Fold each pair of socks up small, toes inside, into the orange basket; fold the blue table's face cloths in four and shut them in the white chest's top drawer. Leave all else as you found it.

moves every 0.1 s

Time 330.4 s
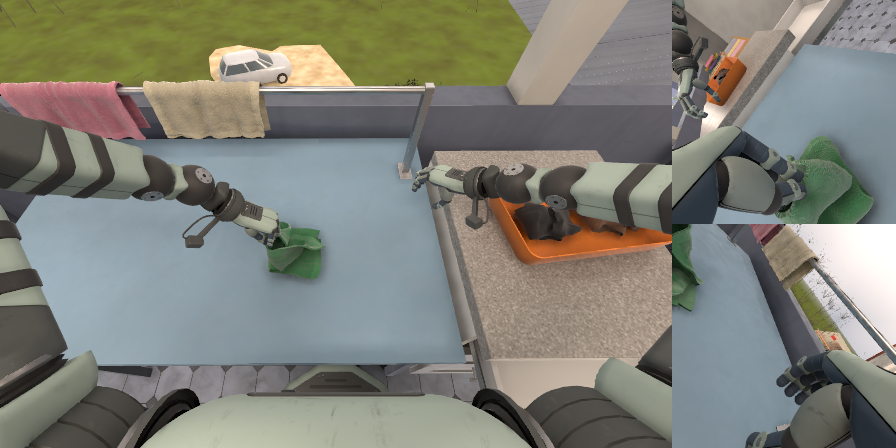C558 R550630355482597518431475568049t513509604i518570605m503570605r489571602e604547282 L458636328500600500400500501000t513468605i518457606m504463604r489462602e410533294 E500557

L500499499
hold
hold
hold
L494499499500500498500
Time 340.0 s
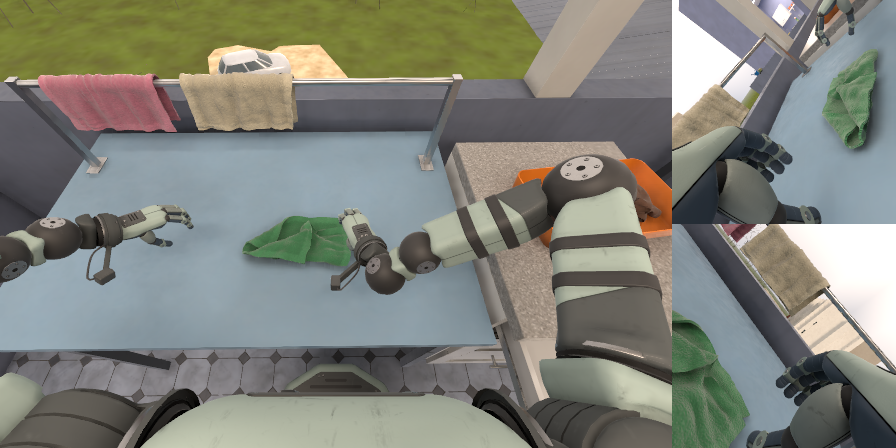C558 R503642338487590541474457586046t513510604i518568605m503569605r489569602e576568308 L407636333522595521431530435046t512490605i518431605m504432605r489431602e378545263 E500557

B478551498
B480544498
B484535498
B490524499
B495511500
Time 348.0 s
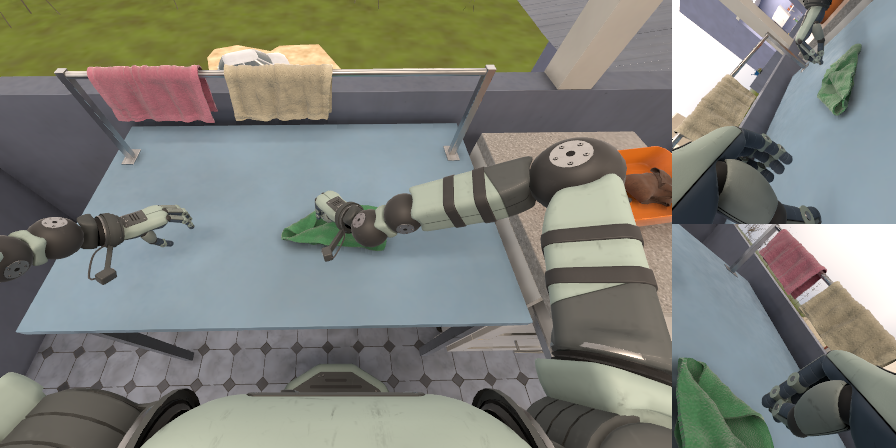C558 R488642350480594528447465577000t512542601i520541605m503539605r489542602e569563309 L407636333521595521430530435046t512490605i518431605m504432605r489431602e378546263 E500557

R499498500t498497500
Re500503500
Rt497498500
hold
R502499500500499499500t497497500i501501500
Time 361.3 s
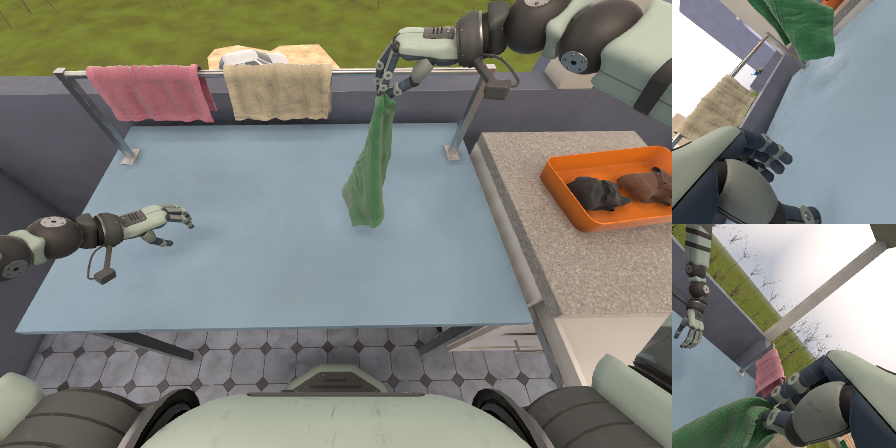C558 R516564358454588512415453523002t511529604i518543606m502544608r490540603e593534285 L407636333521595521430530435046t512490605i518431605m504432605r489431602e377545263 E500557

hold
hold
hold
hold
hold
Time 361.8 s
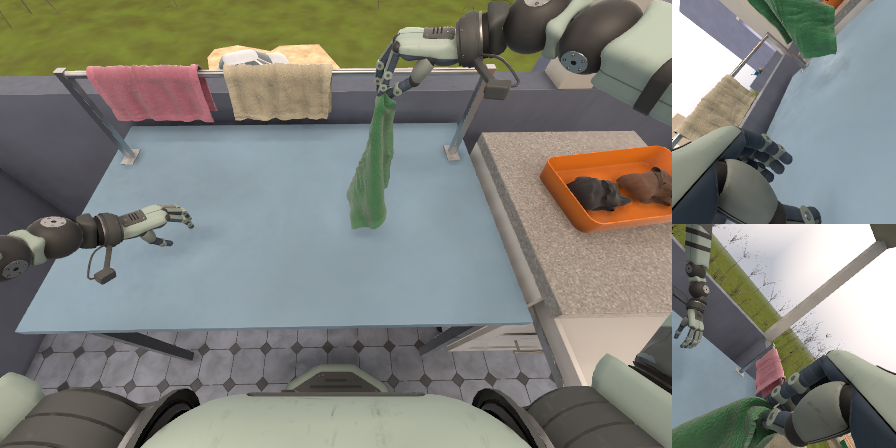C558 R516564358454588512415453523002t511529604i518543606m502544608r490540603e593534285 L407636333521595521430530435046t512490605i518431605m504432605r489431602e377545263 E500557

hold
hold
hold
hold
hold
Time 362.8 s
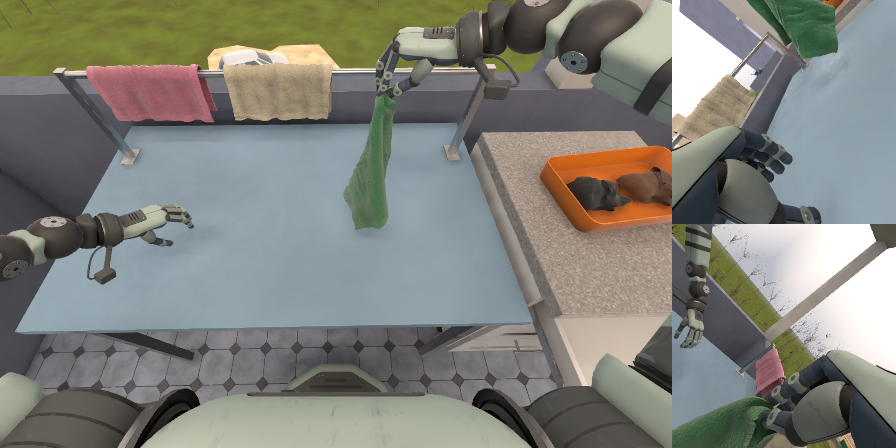C558 R516564358454588512415453523002t511529604i518543606m502544608r490540603e593534285 L407636333521595521430530435046t512490605i518431605m504432605r489431602e377545263 E500557

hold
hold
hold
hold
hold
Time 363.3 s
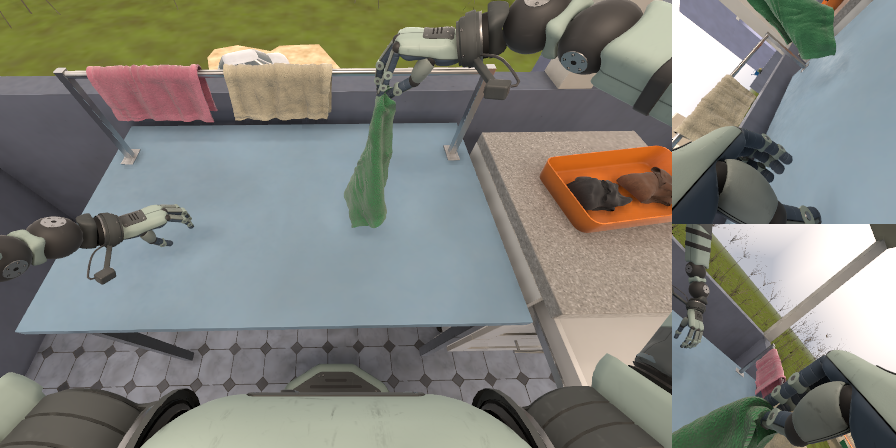C558 R516564358454588512415453523002t511529604i518543606m502544608r490540603e593534285 L407636333521595521430530435046t512490605i518431605m504432605r489431602e377545263 E500557

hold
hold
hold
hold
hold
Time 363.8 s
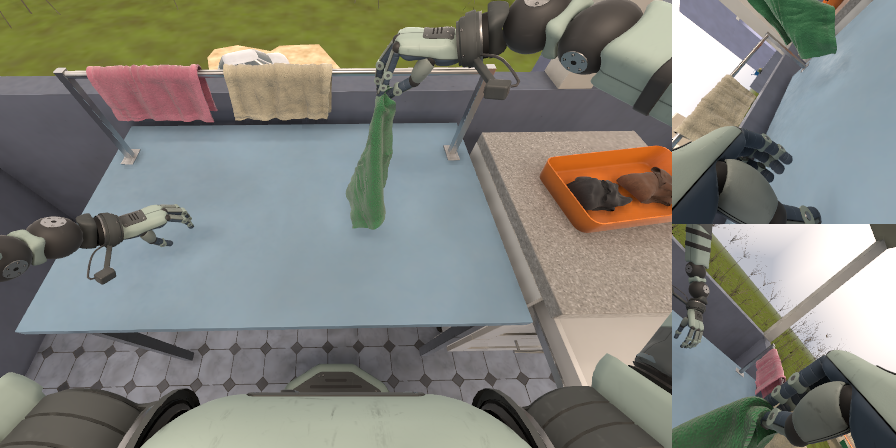C558 R516564358454588512415453523002t511529604i518543606m502544608r490540603e593534285 L407636333521595521430530435046t512490605i518431605m504432605r489431602e377545263 E500557

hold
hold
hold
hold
L509499503501503498500t500501500i500499500m500499500r500499500
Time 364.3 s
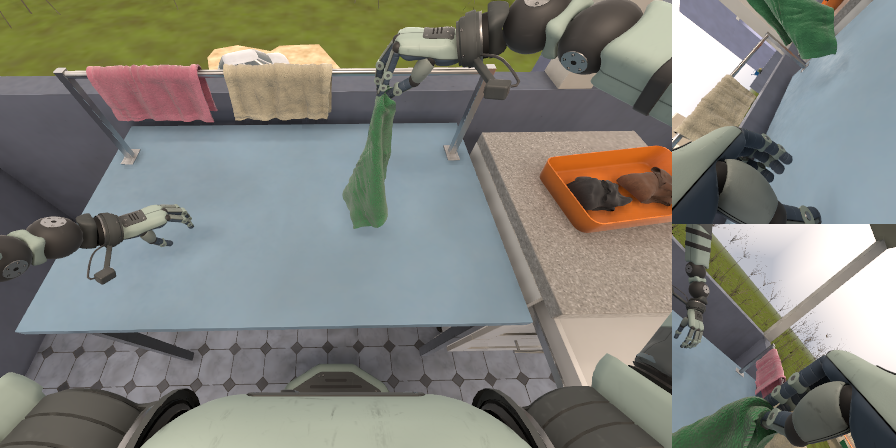C558 R516564358454588512415453523002t511529604i518543606m502544608r490540603e593534285 L407636333521595521430530435046t512490605i518431605m504432605r489431602e377545263 E500557

L517499507502506496500t500505500i500496500m500495500r500495500
L523499510502509495500i500495500
L525499512502510495500
L529499513502511494500m500498500
L531499514503512493500
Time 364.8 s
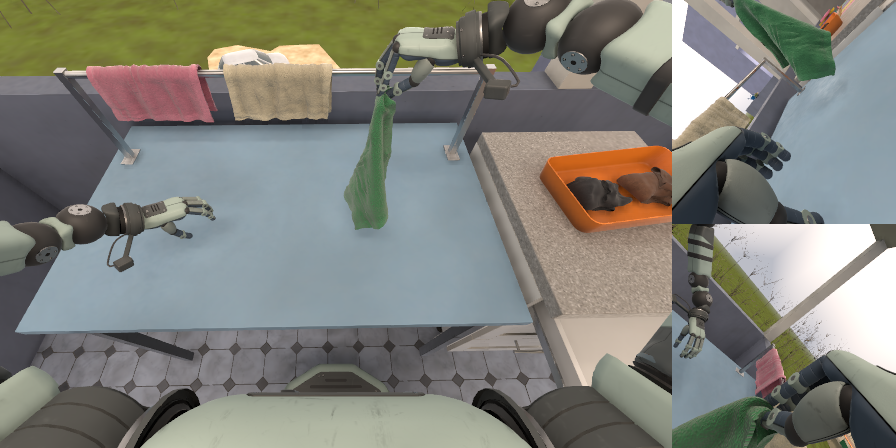C558 R516564358454588512415453523002t511529604i518543606m502544608r490540603e593534285 L419636339533592519424538447055t512495605i518427606m504427605r489427602e379552270 E500557

L533498515503513492500
L534498516503513492500
L535499517504513492500
L535499517504513492500
L535499516503513492500
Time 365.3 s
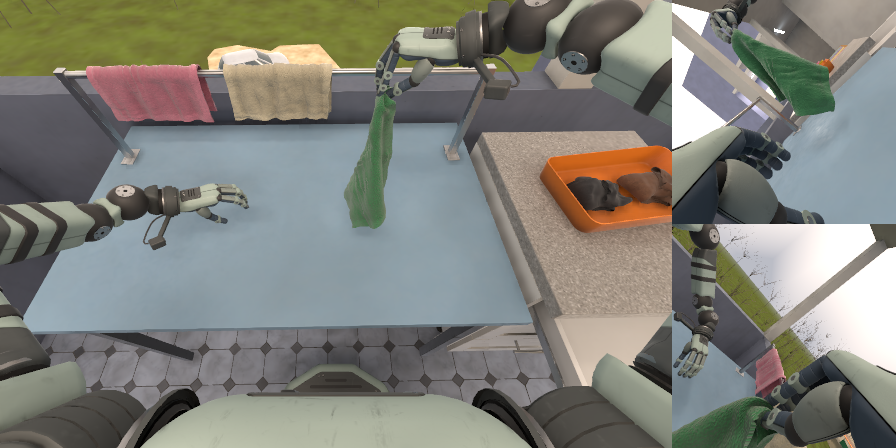C558 R516564358454588512415453523002t511529604i518543606m502544608r490540603e593534285 L437635348550585515420552469056t512495605i518426605m504426605r489427602e385563285 E500557

L534499516503513492500
L533499515503513492500
L532499515503512492500
L530499514503510493500
L527499512503510494500
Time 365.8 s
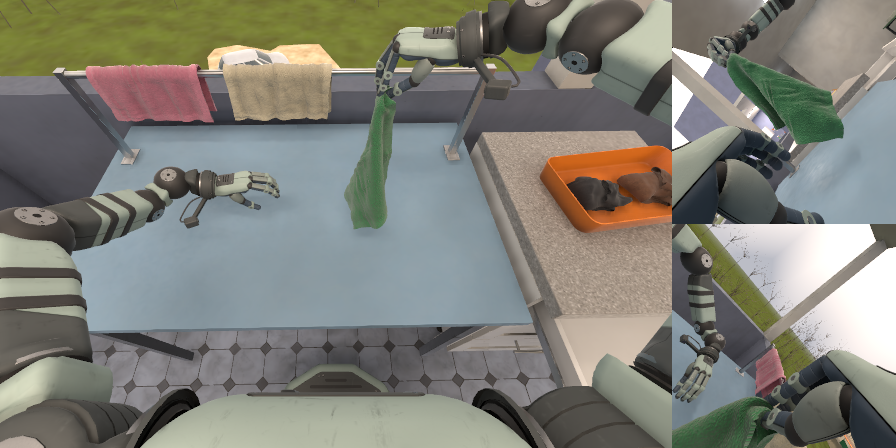C558 R516564358454588512415453523002t511529604i518543606m502544608r490540603e593534285 L455635357564577505424564490056t512495605i518426605m504426605r489427602e397580296 E500557

L524499510503509495500
L520499508502507495500
L512499505501504497500
hold
hold
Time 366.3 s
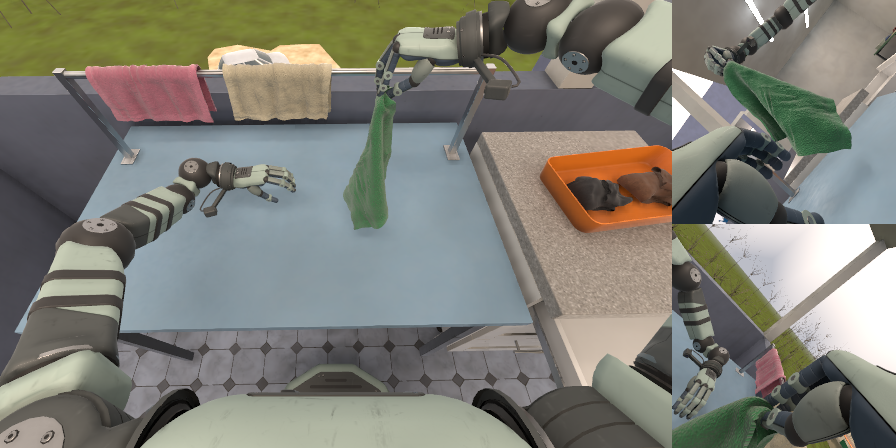C558 R516564358454588512415453523002t511529604i518543606m502544608r490540603e593534284 L463635361569573500427569500056t512495605i518426605m504426605r489427602e407592300 E500557

hold
hold
L500499498
hold
hold
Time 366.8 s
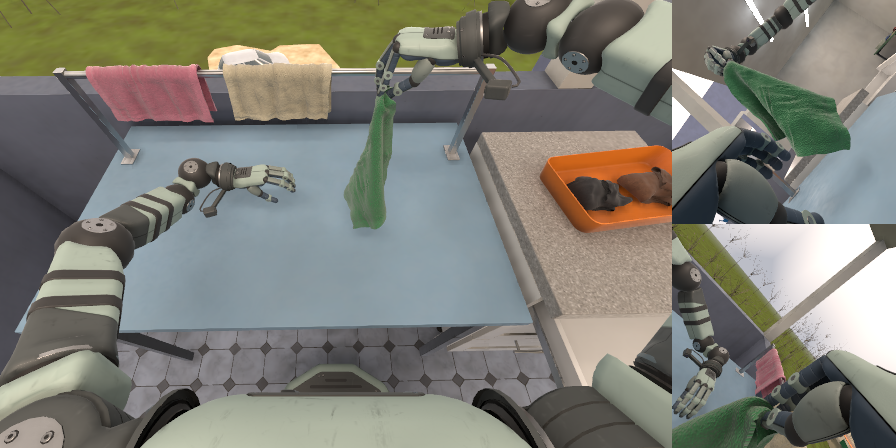C558 R516564358454588512415453523002t511529604i518543606m502544608r490540603e593534284 L463635361569573500427569500056t512495605i518426605m504426605r489427602e407592300 E500557

hold
hold
hold
hold
hold
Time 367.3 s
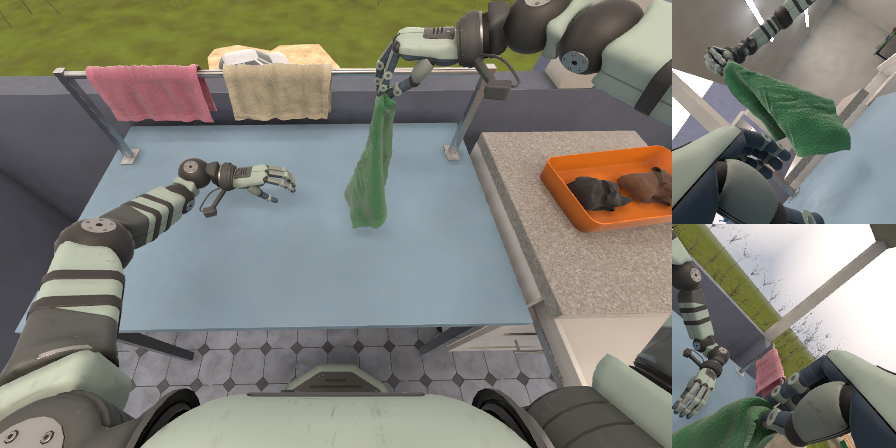C558 R516564358454588512415453523002t511529604i518543606m502544608r490540603e593534285 L463635361569573500427569500056t512495605i518426605m504426605r489427602e407592300 E500557

hold
hold
hold
hold
hold
hold
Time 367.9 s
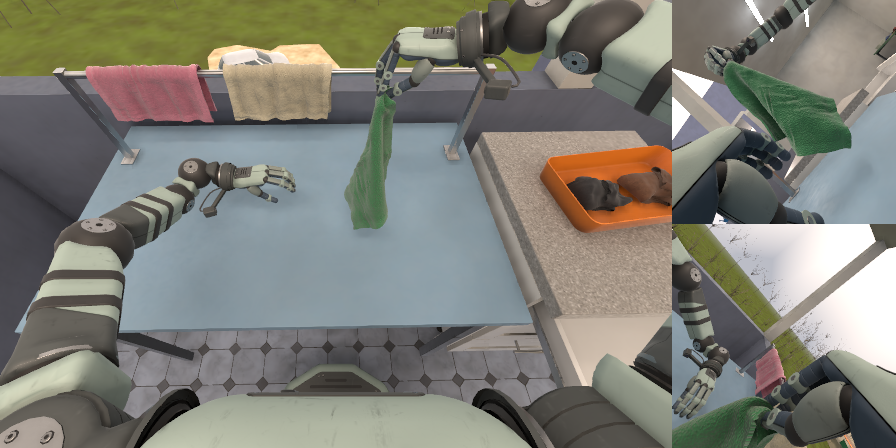C558 R516564358454588512415453523002t511529604i518543606m502544608r490540603e593534285 L463635361569573500427569500056t512495605i518426605m504426605r489427602e407592300 E500557

hold
hold
hold
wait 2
Ri496474485
Re502508504
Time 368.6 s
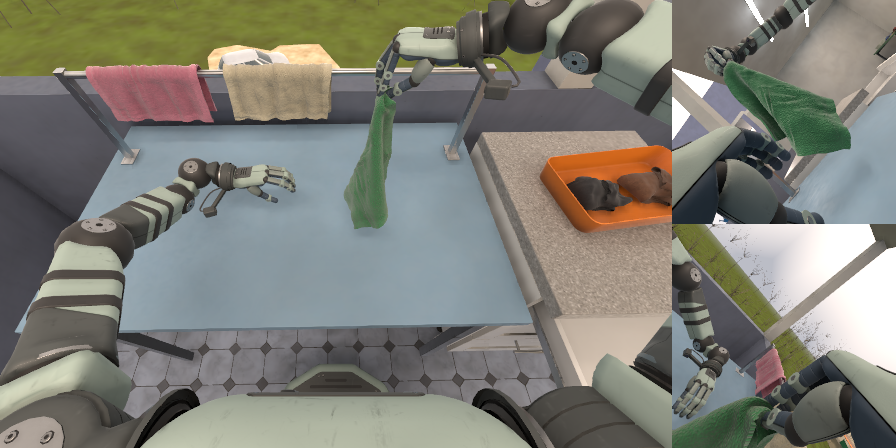C558 R516564358454588512415453523002t511529604i518543606m502544608r490540603e593534285 L463635361569573500427569500056t512495605i518426605m504426605r489427602e407592300 E500557

hold
Ri496474485e502509504 L500498497
R500499497501497500500 L500498496
R501499495501495500500 L499499495
R500499494501493499500 L500498495
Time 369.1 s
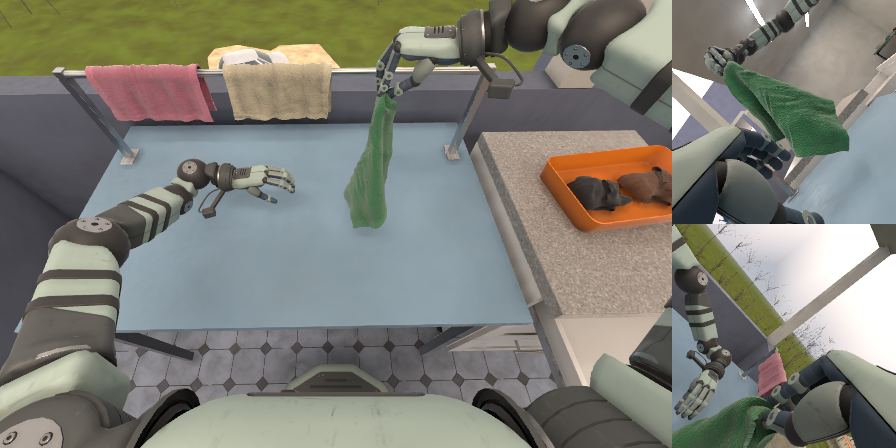C558 R516564357454588511414453518002t511529604i518543606m502544608r490540603e594537286 L462635360569573500427569500056t512495605i518426605m504426605r489427602e406591300 E500557

R500499494500493498500 L499498494
R500499494500492498500 L499498494
R501499493501492499500 L499498494
R501499493501491499500 L499498493
R501499493501491499500 L500498493
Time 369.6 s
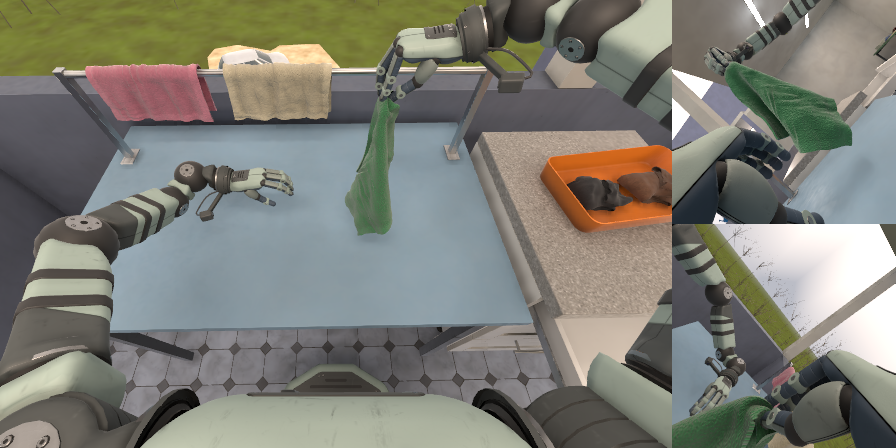C558 R516564354455589505411455504002t512529605i518543606m502544608r490540603e592536287 L462634357569573500427569500056t512495605i518426605m504426605r489427602e404588299 E500557

R500499492501490498500 L500498493
R500499492501490498500 L499499492
R500499492501489498500 L498499492
R501499492500489498500 L499498493
R501499492500489498500t506539477 L499498492
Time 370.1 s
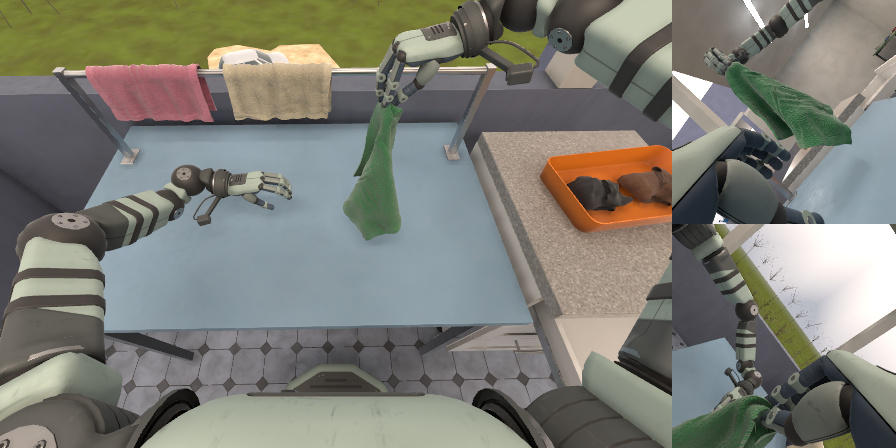C558 R517564350459591497410459486002t512529605i518543606m502544608r490539603e589536290 L461634354569573500427569500056t512495605i518426605m504426605r489427602e401586298 E500557

R501499492501489498500 L499498492
R500499491501489498500 L499498492
R500499491501489498500 L499498492
R501499491501488498500 L499498492
R501499491501488498500 L499498492
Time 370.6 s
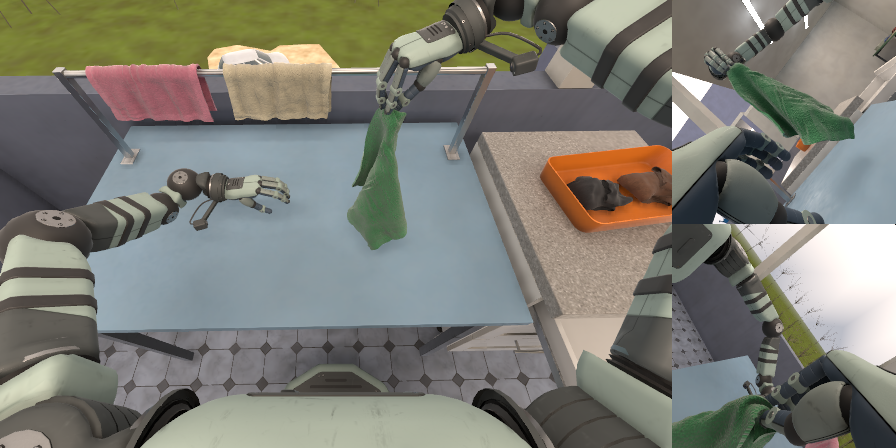C558 R517564346464593491414463466002t513529605i518543606m502544608r490539603e584536293 L460633351569572500428569500056t512495605i518426605m504426605r489427602e399582297 E500557

R501499491501488498500 L499498492
R500499491501488498500 L499498492
R500499491501488498500 L499498492
R500499498500500500500 L501499498
hold
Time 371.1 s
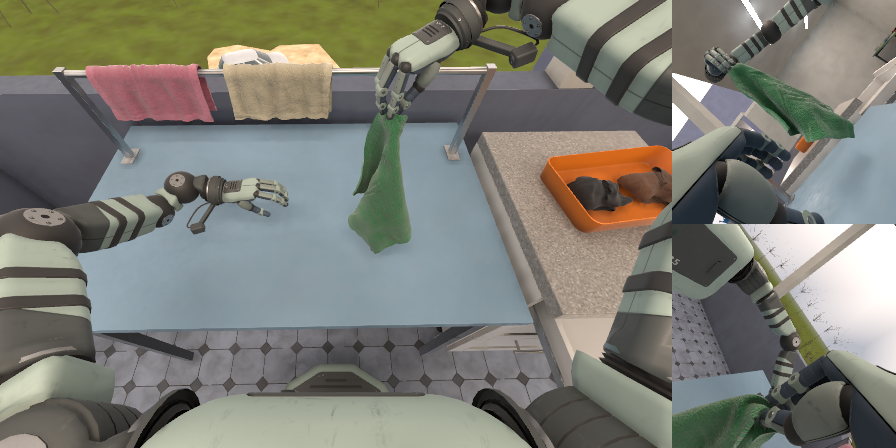C558 R517563344467593488417465456002t513529605i518543606m502543608r490539603e581536295 L460633349569572501428569500056t512495605i518426605m504426605r489427602e397580296 E500557

L502499500
hold
hold
hold
hold
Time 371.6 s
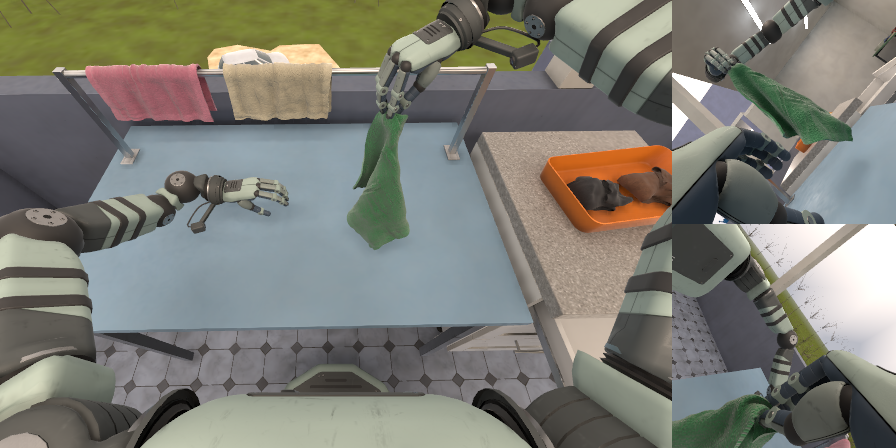C558 R517564344467593488417465457002t513529605i518543606m502543608r490539603e582536295 L460633349569572500428569500056t512495605i518426605m504426605r489427602e397580296 E500557

hold
hold
hold
hold
hold
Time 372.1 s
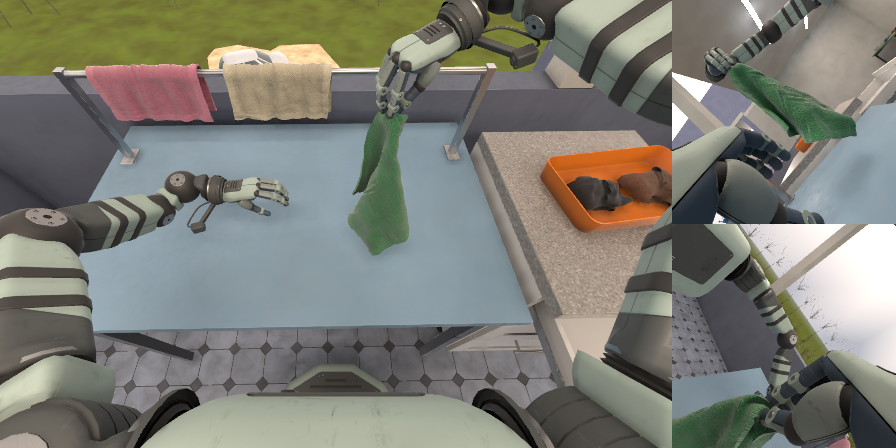C558 R517563344467593488417465457002t513529605i518543606m502543608r490539603e581536295 L460633349569572500428569500056t512495605i518426605m504426605r489427602e397580296 E500557

hold
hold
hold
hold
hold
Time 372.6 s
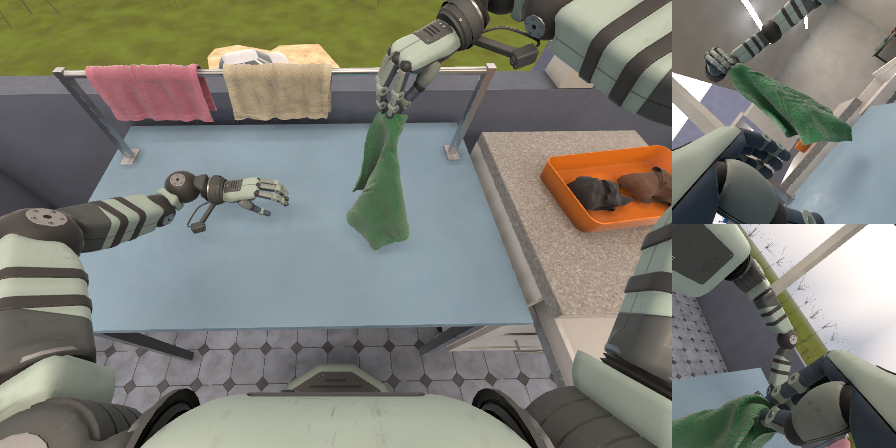C558 R517563344467593488417465457002t513529605i518543606m502543608r490539603e581536295 L460633349569572500428569500056t512495605i518426605m504426605r489427602e397580296 E500557

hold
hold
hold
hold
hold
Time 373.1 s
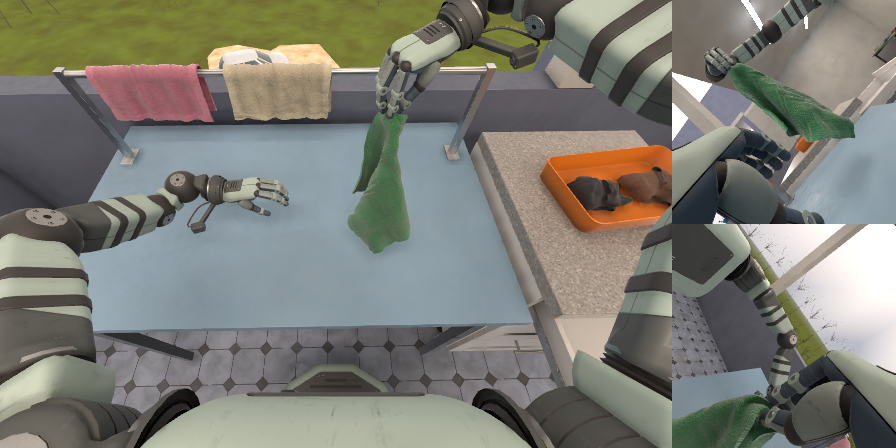C558 R517563344467593488417465457002t513529605i518543606m502543608r490539603e581536295 L460633349569572500428569500056t512495605i518426605m504426605r489427602e397580296 E500557

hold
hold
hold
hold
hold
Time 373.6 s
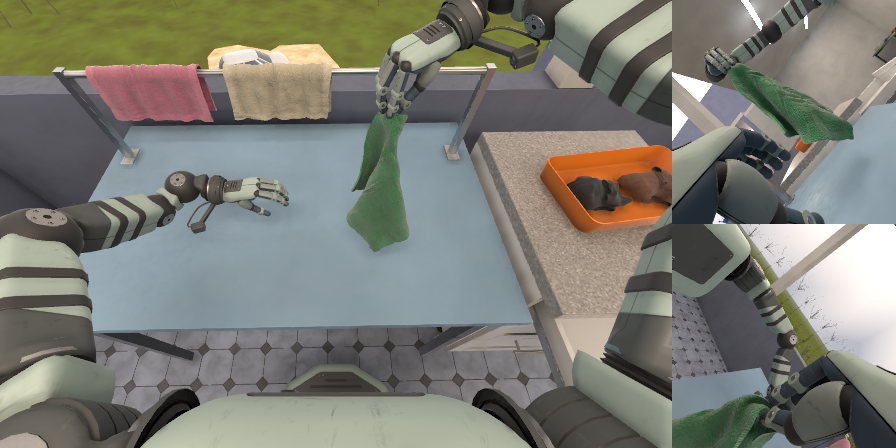C558 R517563344467593488417465457002t513529605i518543606m502543608r490539603e581536295 L460633349569572500428569500056t512495605i518426605m504426605r489427602e397580296 E500557

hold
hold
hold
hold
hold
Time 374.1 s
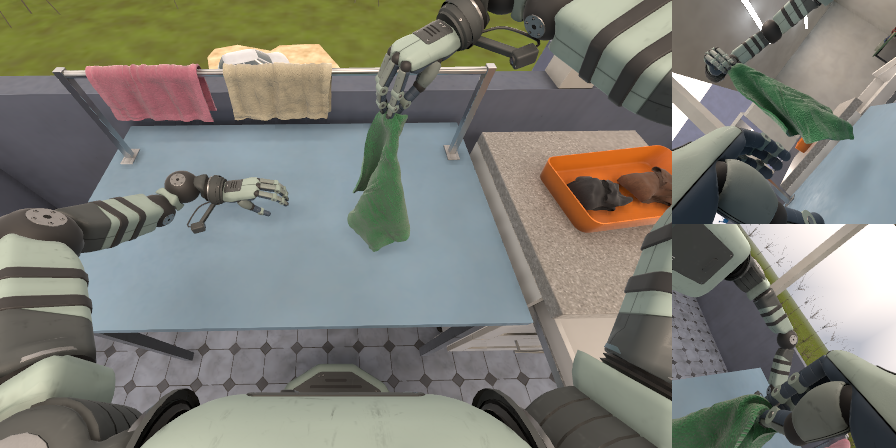C558 R517563344467593488417465457002t513529605i518543606m502543608r490539603e581536295 L460633349569572500428569500056t512495605i518426605m504426605r489427602e397580296 E500557

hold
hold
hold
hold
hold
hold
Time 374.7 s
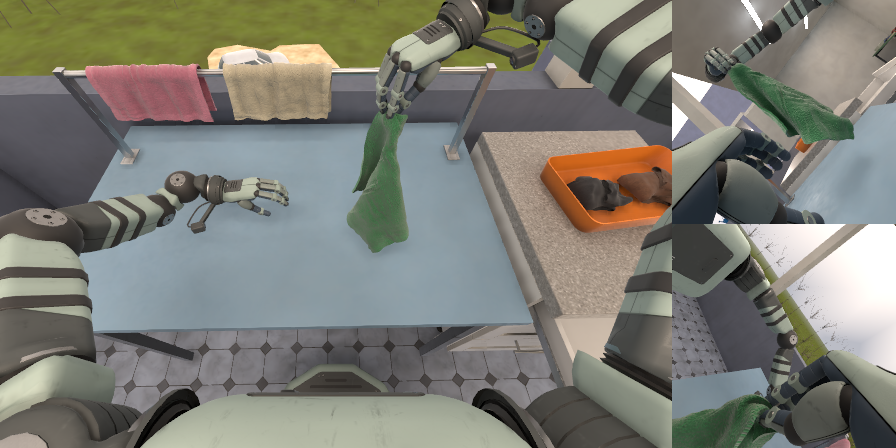C558 R517563344467593488417465457002t513529605i518543606m502543608r490539603e581536295 L460633349569572500428569500056t512495605i518426605m504426605r489427602e397580296 E500557

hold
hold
L500496498498498499500i500501500m500502500r500502500
L500492498495496497500t500497500i500504500m500505500r500505500
L500490498494494496500
L501490499494494496500t500497500i500504500m500505500r500504500
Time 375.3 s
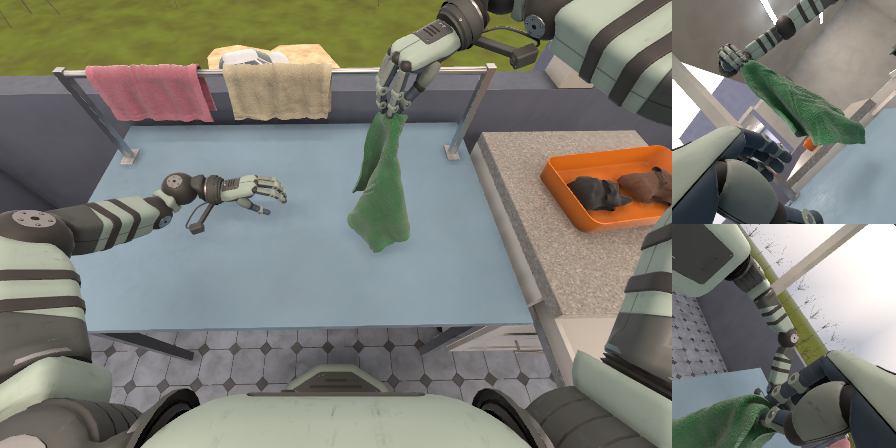C558 R517563344467593488417465457002t513529605i518543606m502543608r490539603e581536295 L460630349572570500431572490050t512493605i518430605m504431605r489431602e395579295 E500557

L501490498493494496500t500497500i500504500
R501500499 L501490498492493496500t500497500
L501490498492492496500t500497500
L502490498491492495500i500502500m500501500
L502490498491492495500t501490499i500506499m500503500
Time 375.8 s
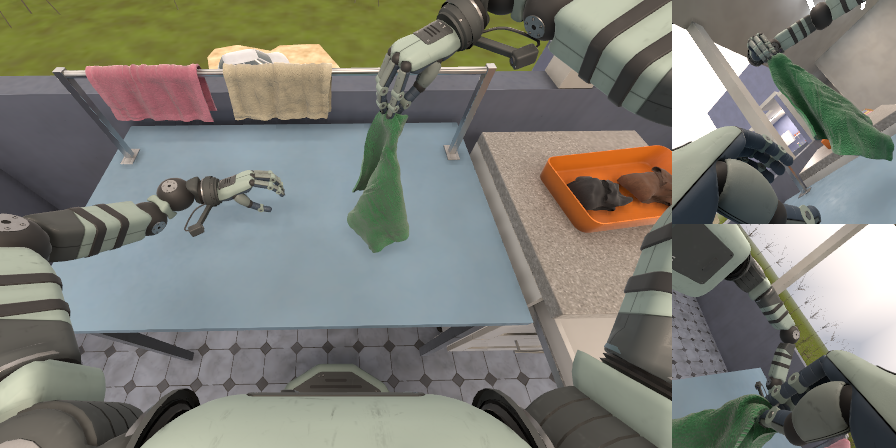C558 R517564344467593488417465457002t513529605i518543606m502543608r490539603e581536295 L461625349577563500440574470042t512489605i518434605m504434605r489432602e391577291 E500557

L502489498491492495500t500500499i500501500m499500500
L503489498490492495500t500501500i500498500m500499500
L504490498490491494500
L504491497490491494500
L504491497490490494500
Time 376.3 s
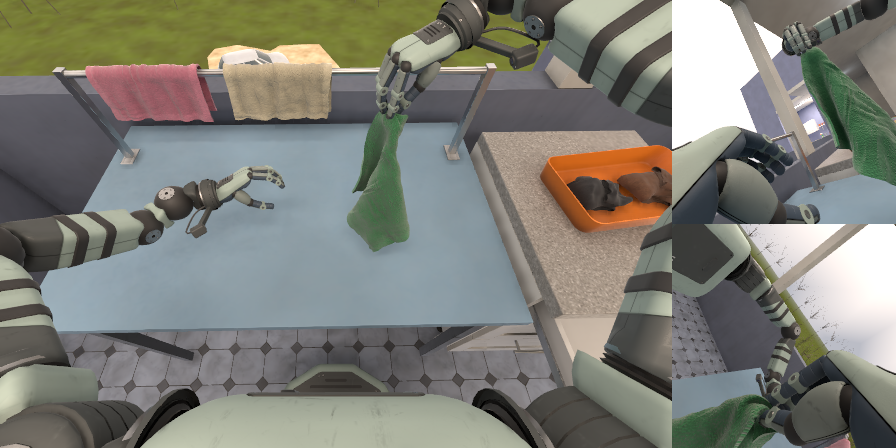C558 R517564344467593488417465457002t513529605i518543606m502543608r490539603e581536295 L462620348583555502454572448042t512488605i518434605m504433605r489432602e387574287 E500557

L505491497489490494500
L505491497489490494500
L506492497489490494500
L507493496489490494500
L507493496489490494500
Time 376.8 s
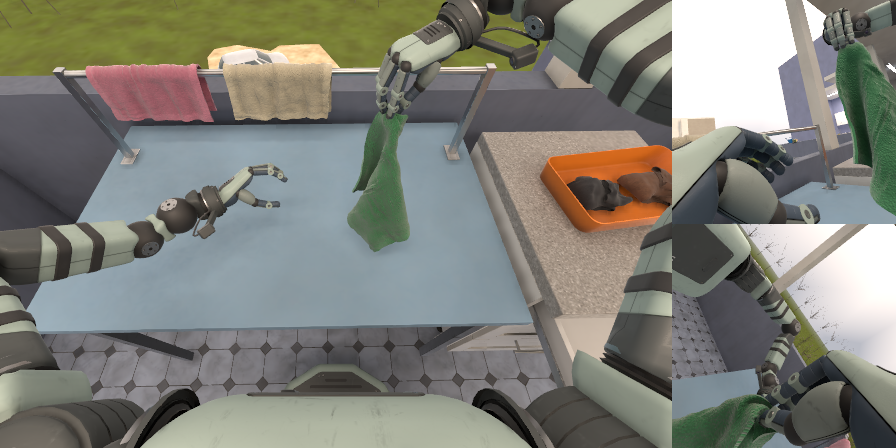C558 R517564344467593488417465457002t513529605i518543606m502543608r490539603e581536295 L465616347588546507473563427042t512488605i518433605m504433605r489432602e383573283 E500557

L508493497489490494500
L509494497489490493500
L509495496489490493500
L509496496489490494500
L510495496489490494500
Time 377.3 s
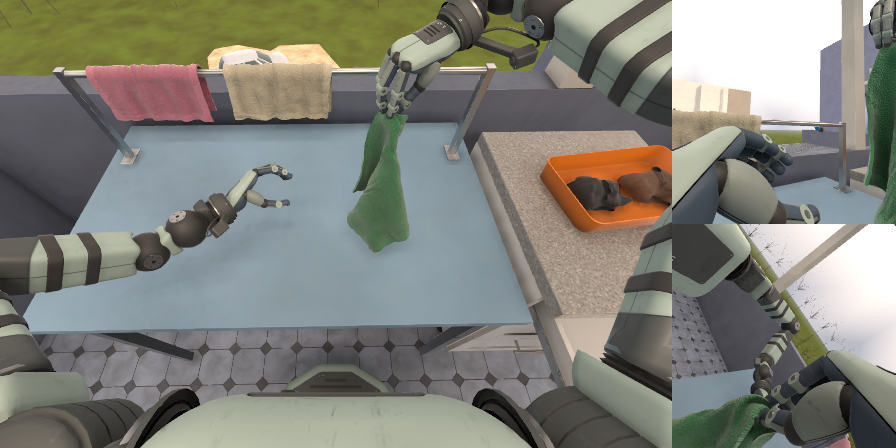C558 R517564344467593488417465457002t513529605i518543606m502543608r490539603e581536295 L470613347591538516495547412042t512488605i518433605m504433605r489432602e382572281 E500557

L510496496489490494500
L510497496489490494500
L511497496489491494500
L512497496489491494500
L512498496490491494500
